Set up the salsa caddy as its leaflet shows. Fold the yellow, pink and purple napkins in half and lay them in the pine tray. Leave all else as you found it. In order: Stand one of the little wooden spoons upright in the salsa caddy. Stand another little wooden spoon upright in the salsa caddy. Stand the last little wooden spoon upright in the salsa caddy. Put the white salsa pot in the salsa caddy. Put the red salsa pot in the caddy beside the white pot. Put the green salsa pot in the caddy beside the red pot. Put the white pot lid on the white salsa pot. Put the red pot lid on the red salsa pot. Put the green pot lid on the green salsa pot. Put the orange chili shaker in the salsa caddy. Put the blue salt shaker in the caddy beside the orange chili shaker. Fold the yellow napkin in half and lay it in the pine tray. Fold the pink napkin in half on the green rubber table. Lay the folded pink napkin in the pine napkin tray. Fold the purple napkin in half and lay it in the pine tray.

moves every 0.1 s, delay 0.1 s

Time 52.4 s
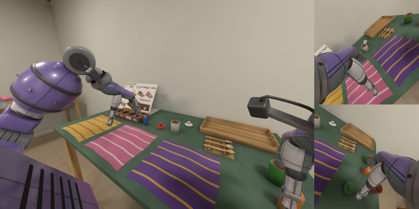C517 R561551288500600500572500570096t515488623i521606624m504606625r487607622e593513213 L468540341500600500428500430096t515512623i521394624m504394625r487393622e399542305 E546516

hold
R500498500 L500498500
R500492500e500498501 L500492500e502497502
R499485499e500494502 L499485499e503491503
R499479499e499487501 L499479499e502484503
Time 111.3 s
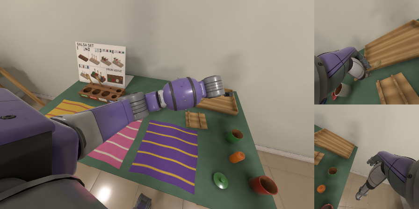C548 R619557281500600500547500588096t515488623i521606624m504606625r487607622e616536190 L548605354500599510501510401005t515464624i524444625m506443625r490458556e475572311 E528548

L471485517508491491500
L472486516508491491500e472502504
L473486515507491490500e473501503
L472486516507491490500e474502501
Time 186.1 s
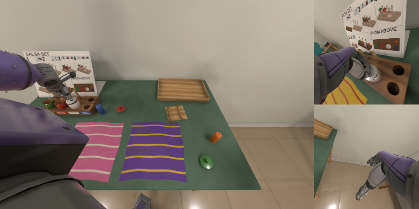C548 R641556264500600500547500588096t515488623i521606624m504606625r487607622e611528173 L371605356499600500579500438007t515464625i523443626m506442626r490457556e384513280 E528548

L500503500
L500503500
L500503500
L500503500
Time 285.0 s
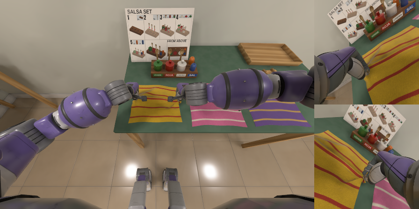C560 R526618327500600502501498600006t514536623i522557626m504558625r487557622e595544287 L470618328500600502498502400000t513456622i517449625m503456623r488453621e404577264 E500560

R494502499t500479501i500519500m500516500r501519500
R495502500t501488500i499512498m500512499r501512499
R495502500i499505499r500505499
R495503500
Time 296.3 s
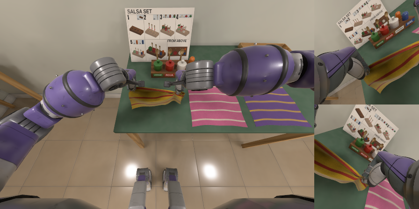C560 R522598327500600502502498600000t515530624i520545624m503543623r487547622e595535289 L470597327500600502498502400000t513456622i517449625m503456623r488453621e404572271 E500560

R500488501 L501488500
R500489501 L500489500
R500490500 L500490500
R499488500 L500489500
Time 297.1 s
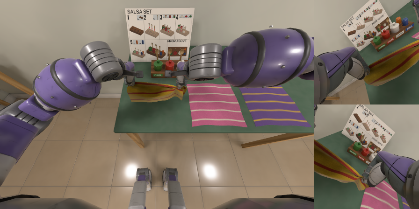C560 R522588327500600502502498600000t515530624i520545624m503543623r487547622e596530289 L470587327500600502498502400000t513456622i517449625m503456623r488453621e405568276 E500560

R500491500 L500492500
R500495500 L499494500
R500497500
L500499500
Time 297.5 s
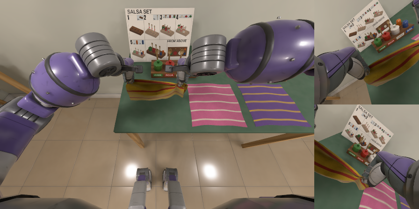C560 R522585327500600502502498600000t515530624i520545624m503543623r487547622e596529289 L470584327500600502499502400000t513456622i517449625m503456623r488453621e405567277 E500560

hold
hold
hold
hold
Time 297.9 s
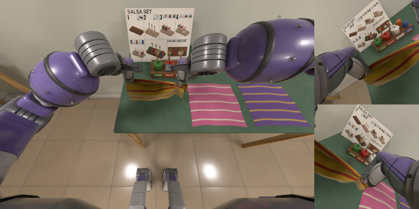C560 R522584327500600502502498600000t515530624i520545624m503543623r487547622e596529289 L470584327500600502498502400000t513456622i517449625m503456623r488453621e405567277 E500560

hold
hold
hold
hold
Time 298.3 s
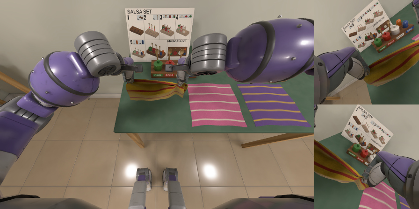C560 R522584327500600502502498600000t515530624i520545624m503543623r487547622e596529289 L470584327500600502498502400000t513456622i517449625m503456623r488453621e405567277 E500560

hold
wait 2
B500498500
B501496500
B501494500
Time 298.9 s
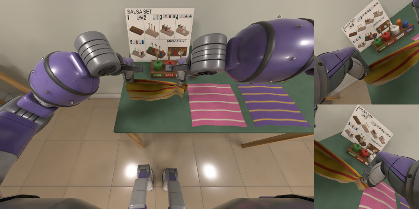C560 R522584327500600502502498600000t515530624i520545624m503543623r487547622e596529288 L470584327500600502498502400000t513456622i517449625m503456623r488453621e405567277 E500560

B502492500
B502489500
B503487500
B503486500
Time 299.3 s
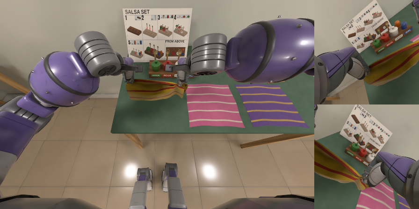C560 R522584327500600502502498600000t515530624i520545624m503543623r487547622e596529289 L470584327500600502498502400000t513456622i517449625m503456623r488453621e405567277 E500560

B503484500
B503482500
B504480500
B504478500
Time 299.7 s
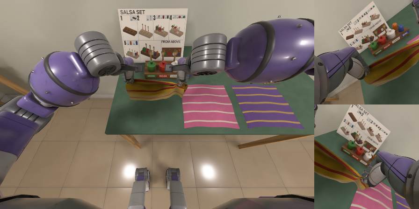C560 R522584327500600502502498600000t515530624i520545624m503543623r487547622e597529289 L470584327500600502498502400000t513456622i517449625m503456623r488453621e405567277 E500560

B505477500
B505475500
B505473500
B505471500
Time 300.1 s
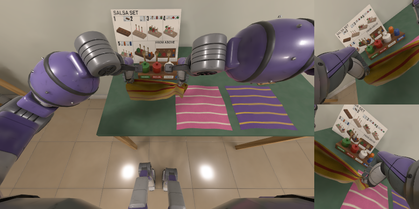C560 R522584327500600502502498600000t515530624i520545624m503543623r487547622e595529288 L470584327500600502498502400000t513456622i517449625m503456623r488453621e404567277 E500560

B506470500
B507469500
B507468500
B506466500
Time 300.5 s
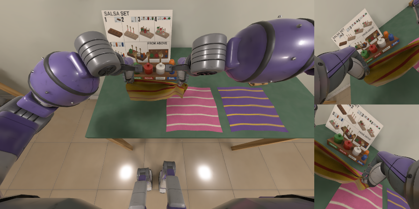C560 R522584327500600502502498600000t515530624i520545624m503543623r487547622e596529288 L470584327500600502498502400000t513456622i517449625m503456623r488453621e405567277 E500560

B507464500
R501500500 B507463500
B507463500
B507463500
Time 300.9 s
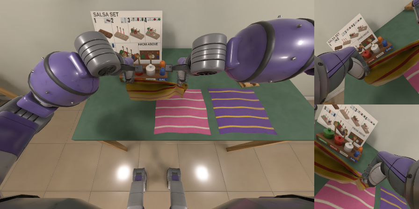C560 R522584328500600502502498600000t515530624i520545624m503543623r487547622e594529288 L470584327500600502498502400000t513456622i517449625m503456623r488453621e403567277 E500560

B508462500
B508460500
B508460500
B508460500
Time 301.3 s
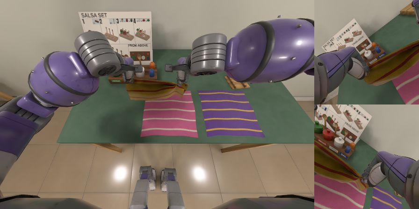C560 R522584328500600502502498600000t515530624i520545624m503543623r487547622e594529288 L470584327500600502498502400000t513456622i517449625m503456623r488453621e403567276 E500560

B508459500
B508459500
B508459500
B508459500
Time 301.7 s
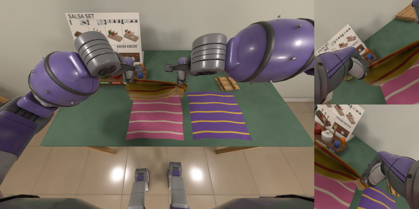C560 R522584328500600502502498600000t515530624i520545624m503543623r487547622e594529288 L470584327500600502498502400000t513456622i517449625m503456623r488453621e403567276 E500560

B508459500
B508460500
B508460500
B508460500
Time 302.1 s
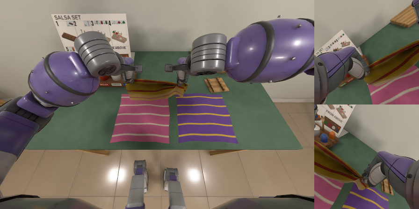C560 R522584328500600502502498600000t515530624i520545624m503543623r487547622e596529289 L470584327500600502498502400000t513456622i517449625m503456623r488453621e405567277 E500560

B507461500
B507461500
B508462500
B508463500
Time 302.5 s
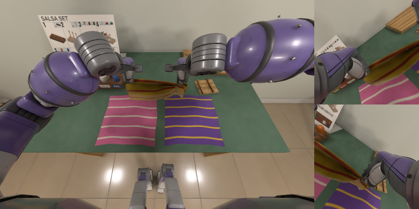C560 R522584328500600502502498600000t515530624i520545624m503543623r487547622e596529289 L470584327500600502498502400000t513456622i517449625m503456623r488453621e405567277 E500560

B507464500
B507465500
B506467500
B506468500
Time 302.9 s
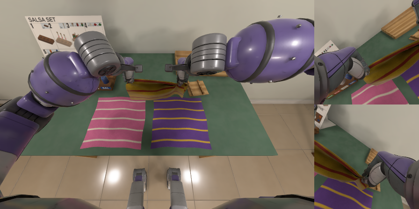C560 R522584328500600502502498600000t515530624i520545624m503543623r487547622e596529289 L470584327500600502499502400000t513456622i517449625m503456623r488453621e405567277 E500560

B506468500
B506470500
B506472500
B505474500
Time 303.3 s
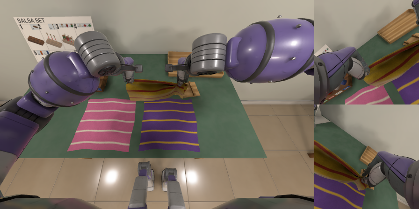C560 R522584328500600502502498600000t515530624i520545624m503543623r487547622e594529288 L470584327500600502498502400000t513456622i517449625m503456623r488453621e403567277 E500560

B505475500
B505477500
B504478500
B504479500
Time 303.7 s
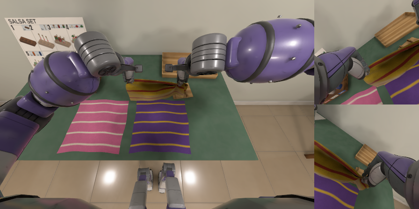C560 R522584328500600502502498600000t515530624i520545624m503543623r487547622e596529288 L470584327500600502498502400000t513456622i517449625m503456623r488453621e405567277 E500560

B504482500
B503484500
B502486500
B502488500
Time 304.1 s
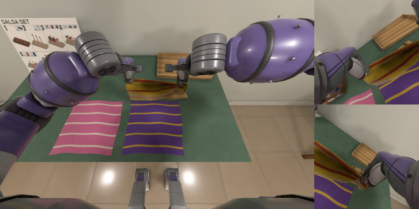C560 R522584327500600502502498600000t515530624i520545624m503543623r487547622e596529288 L470584327500600502498502400000t513456622i517449625m503456623r488453621e405567277 E500560

B502490500
B502492500
B501494500
B501496500
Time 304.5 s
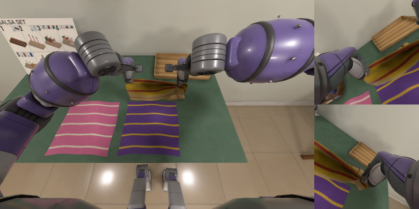C560 R522584327500600502502498600000t515530624i520545624m503543623r487547622e596529288 L470584327500600502498502400000t513456622i517449625m503456623r488453621e405567277 E500560

hold
hold
B500499500
B500498500
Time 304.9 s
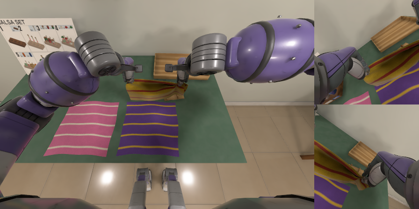C560 R522584328500600502502498600000t515530624i520545624m503543623r487547622e596529289 L470584327500600502498502400000t513456622i517449625m503456623r488453621e405567277 E500560

B501497500
B501496500
B501495500
B501494500
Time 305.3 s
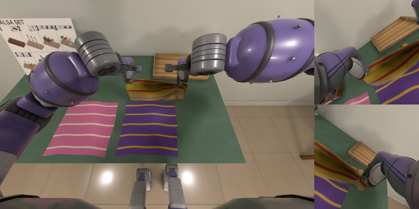C560 R522584328500600502502498600000t515530624i520545624m503543623r487547622e596529288 L470584327500600502498502400000t513456622i517449625m503456623r488453621e405567277 E500560

B501493500
B501493500
B502492500
B502492500
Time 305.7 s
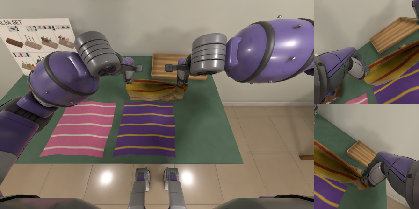C560 R522584328500600502502498600000t515530624i520545624m503543623r487547622e596529289 L470584327500600502498502400000t513456622i517449625m503456623r488453621e405567277 E500560

B502491500
B502491500
B502490500
B502490500
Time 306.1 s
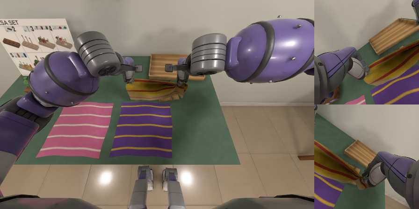C560 R522584328500600502502498600000t515530624i520545624m503543623r487547622e596529289 L470584327500600502498502400000t513456622i517449625m503456623r488453621e405567277 E500560

B502490500
B502490500
B502489500
B502489500
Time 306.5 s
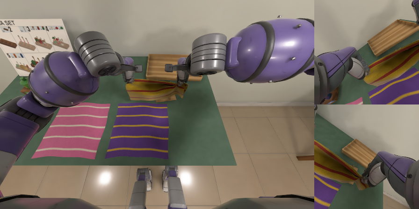C560 R522584328500600502502498600000t515530624i520545624m503543623r487547622e596529288 L470584327500600502498502400000t513456622i517449625m503456623r488453621e405567277 E500560

B502489500
B502490500
L500500500 B502490500
B502490500
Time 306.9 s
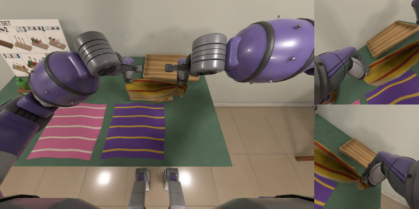C560 R522584328500600502502498600000t515530624i520545624m503543623r487547622e596529289 L470584327500600502498502400000t513456622i517449625m503456623r488453621e405567277 E500560

B502491500
B502491500
B501491500
B501492500
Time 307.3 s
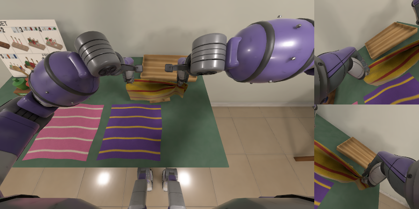C560 R522584328500600502502498600000t515530624i520545624m503543623r487547622e596529288 L470584327500600502498502400000t513456622i517449625m503456623r488453621e405567277 E500560

B501493500
B501494500
B501494500
B501495500
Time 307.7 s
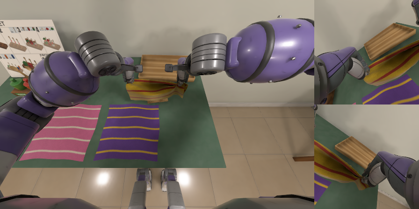C560 R522584328500600502502498600000t515530624i520545624m503543623r487547622e596529288 L470584327500600502498502400000t513456622i517449625m503456623r488453621e405567277 E500560

B501496500
B501497500
hold
B500499500
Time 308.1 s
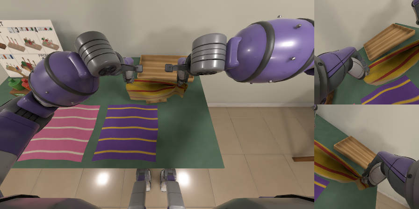C560 R522584328500600502502498600000t515530624i520545624m503543623r487547622e596529288 L470584327500600502498502400000t513456622i517449625m503456623r488453621e405567277 E500560

hold
hold
hold
hold
hold
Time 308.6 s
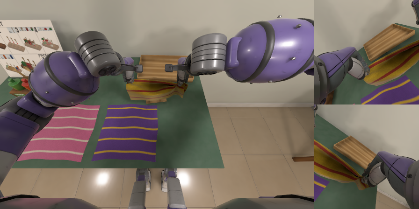C560 R522584328500600502502498600000t515530624i520545624m503543623r487547622e596529289 L470584327500600502498502400000t513456622i517449625m503456623r488453621e405567277 E500560

hold
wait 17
R500500501 L500500501
R501499506501500500500 L501499506501500500500
R503499511502500500500 L503499512502500500500
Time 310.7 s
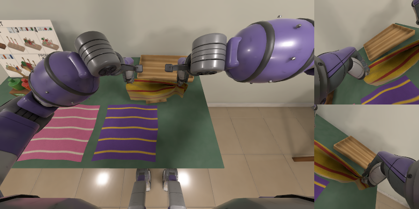C560 R522584328500600502502498600000t515530624i520545624m503543623r487547622e596529289 L470584328500600502498502400000t513456622i517449625m503456623r488453621e406567277 E500560

R505498517504500500500 L505499518504500500500
R506497522505500500500 L506498522505500500500
R506497524505501500500 L505497524505500500500
R506498524505500500500 L505497525505501500500
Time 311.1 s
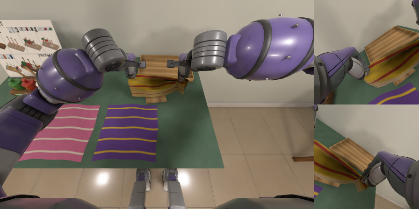C560 R524584335500600507502493600000t515530624i520545624m503543623r487547622e597529288 L472583335500600507498507400000t513456622i517449625m503456623r488453621e408567279 E500560

R506498524505500500500e500498500 L506497525505501499500
R506497524506500500500 L506497525506500499500
R506497524506500500500 L506497525506500500500
R506497524505501500500 L505498525505500500500
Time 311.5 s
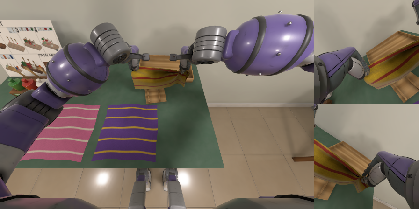C560 R526582347500599516502484599000t515530624i520545624m503543623r487547622e597529288 L475582347500599515498515401000t513456622i517449625m503456623r488453621e412567283 E500560

R506497524505501500500 L506498524505500499500
R505497524506500500500 L505498525506500500500
R505498524506500500500 L505498524506501500500e507496507
R506498524505500500500 L505498524505501499500e506495507
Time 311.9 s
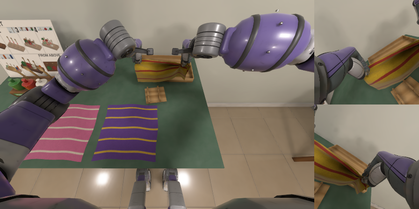C560 R529581358500597523503477597000t515530624i520545624m503543623r487547622e596530289 L477581358500597522497522403000t513456622i517449625m503456623r488453621e416566286 E500560

R505498525505500500500 L505498525505500499500
R505498524505500500500e495499504 L505497524506500500500
R505498524506501499500e494499505 L504498524506500500500
R504497524506501500500 L504498525505500500500
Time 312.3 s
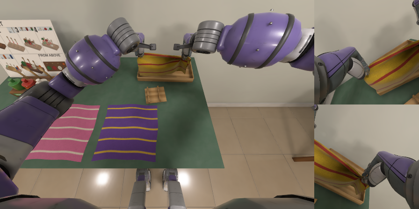C560 R531580368501595530503470595000t515530624i520545624m503543623r487547622e593530291 L479580369501596530497530405000t513456622i517449625m503456623r488453621e420564289 E500560

R504499524505500500500 L504498525505500500500
R504498524505500500500 L504498525506500499500
R503498524505500500500 L504499525506500499500
R503498525505500500500 L503498525505500500500
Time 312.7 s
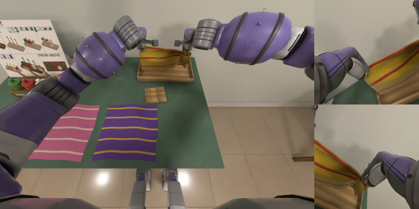C560 R533579379501593537503463593000t515531624i520545624m503543623r487547622e590532293 L481579380501593537497537407000t513456622i517449625m503456623r488453621e425563292 E500560

R504499525505500500500e491502506 L503498525505500500500
R503500524505500500500e490501506 L503499525505500500500
R503499525506500500500 L503499525506500500500
R503499525506500500500 L503498525506500499500
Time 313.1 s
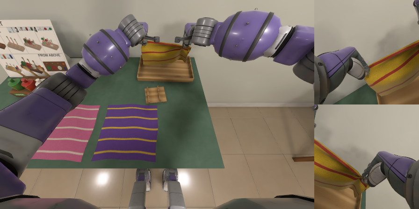C560 R534579389501591542503458591000t515531624i521545624m503543624r487547622e587532295 L482579390501591542497542409000t513456622i517449625m503456623r488453621e429562294 E500560

R503499524505500499500 L503500525505500499500
R503498524505500499500 L503499525505500500500
R503499524505500500500 L503499524505500500500
R503500524505500500500 L503499525506500500500
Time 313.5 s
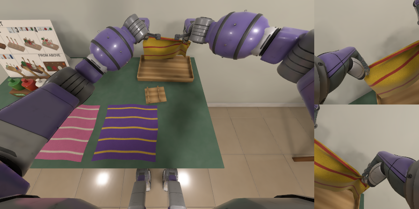C560 R535578401502587550503450587000t515531624i521545624m503543624r487547622e580536298 L484578403501587549497549413000t513456622i517449625m503456623r488453621e438559298 E500560

R503499525505500500500e482503507 L503498526506500499500
R503499524505500500500e481503507 L503499525505500499500
R502498519505500500500e484503506 L502498520504500500500
R501500512e489504504 L501499512503500500500
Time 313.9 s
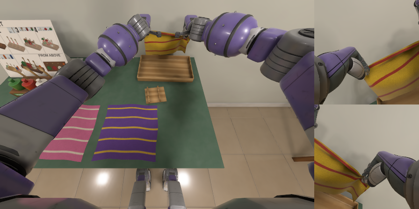C560 R536578411502584555502445584000t515531624i521545624m503543624r487547622e574537301 L485578413502583555497555417000t513456622i517449625m503456623r488453621e445555300 E500560

R501499506e494503502 L500499506
R500500501501500500500e499501500
hold
hold
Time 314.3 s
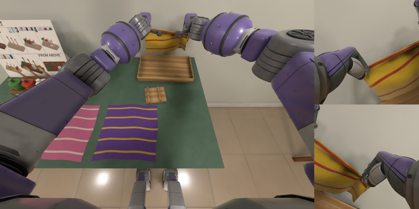C560 R537578414502582557502443582000t515531624i521545624m503543624r487547622e571538302 L485577416502582557497557418000t513456622i517449625m503456623r488453621e449553301 E500560

hold
hold
L500500500
hold
